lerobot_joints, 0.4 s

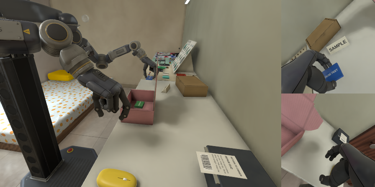R joints 67 95 -92 113 65 -60 53, 492 -248 928, 2 0 -100, 100 3 2, 50, tips 16 14 124, 24 79 126, 6 79 125, -10 40 66, -21 39 59. L joints 68 55 -61 90 51 -75 0, 543 374 866, 2 0 -100, -100 9 -2, 39, tips 15 -16 124, 23 -70 126, 6 -71 125, -10 -41 57, -22 -41 51. Torso joints 505. Base. Camera 636 -590 1149, -15 91 -39, 99 17 1
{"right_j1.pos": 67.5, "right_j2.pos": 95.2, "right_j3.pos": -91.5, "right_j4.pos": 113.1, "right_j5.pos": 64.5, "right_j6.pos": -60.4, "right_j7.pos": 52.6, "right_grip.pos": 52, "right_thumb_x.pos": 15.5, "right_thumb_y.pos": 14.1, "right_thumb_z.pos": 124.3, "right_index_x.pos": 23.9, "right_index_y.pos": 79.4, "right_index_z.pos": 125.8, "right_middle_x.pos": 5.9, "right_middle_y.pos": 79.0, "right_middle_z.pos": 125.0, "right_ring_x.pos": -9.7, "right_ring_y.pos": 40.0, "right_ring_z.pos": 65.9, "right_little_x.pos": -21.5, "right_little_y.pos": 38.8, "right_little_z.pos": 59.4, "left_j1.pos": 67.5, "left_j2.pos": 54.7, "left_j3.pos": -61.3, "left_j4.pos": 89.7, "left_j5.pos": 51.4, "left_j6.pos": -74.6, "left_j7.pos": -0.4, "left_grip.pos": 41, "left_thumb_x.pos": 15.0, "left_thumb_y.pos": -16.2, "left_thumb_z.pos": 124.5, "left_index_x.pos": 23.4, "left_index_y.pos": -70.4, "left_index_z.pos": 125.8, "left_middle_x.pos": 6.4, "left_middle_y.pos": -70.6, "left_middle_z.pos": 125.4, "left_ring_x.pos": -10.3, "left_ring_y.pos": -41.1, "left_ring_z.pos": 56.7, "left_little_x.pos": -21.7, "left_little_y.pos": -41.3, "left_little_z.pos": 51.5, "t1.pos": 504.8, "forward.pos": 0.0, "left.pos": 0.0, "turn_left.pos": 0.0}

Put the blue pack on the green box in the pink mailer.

{"right_j1.pos": 67.5, "right_j2.pos": 95.3, "right_j3.pos": -91.4, "right_j4.pos": 113.1, "right_j5.pos": 64.7, "right_j6.pos": -60.4, "right_j7.pos": 52.6, "right_grip.pos": 52, "right_thumb_x.pos": 15.4, "right_thumb_y.pos": 14.2, "right_thumb_z.pos": 124.3, "right_index_x.pos": 23.9, "right_index_y.pos": 79.4, "right_index_z.pos": 125.8, "right_middle_x.pos": 5.8, "right_middle_y.pos": 79.1, "right_middle_z.pos": 125.0, "right_ring_x.pos": -9.8, "right_ring_y.pos": 39.9, "right_ring_z.pos": 65.9, "right_little_x.pos": -21.3, "right_little_y.pos": 38.8, "right_little_z.pos": 59.5, "left_j1.pos": 65.6, "left_j2.pos": 58.9, "left_j3.pos": -60.2, "left_j4.pos": 96.3, "left_j5.pos": 55.4, "left_j6.pos": -80.6, "left_j7.pos": 3.8, "left_grip.pos": 25, "left_thumb_x.pos": 16.0, "left_thumb_y.pos": -31.4, "left_thumb_z.pos": 121.9, "left_index_x.pos": 22.6, "left_index_y.pos": -62.5, "left_index_z.pos": 124.3, "left_middle_x.pos": 5.6, "left_middle_y.pos": -63.1, "left_middle_z.pos": 122.8, "left_ring_x.pos": -10.1, "left_ring_y.pos": -43.0, "left_ring_z.pos": 55.8, "left_little_x.pos": -21.3, "left_little_y.pos": -41.3, "left_little_z.pos": 51.3, "t1.pos": 504.1, "forward.pos": 0.0, "left.pos": 0.0, "turn_left.pos": 0.0}
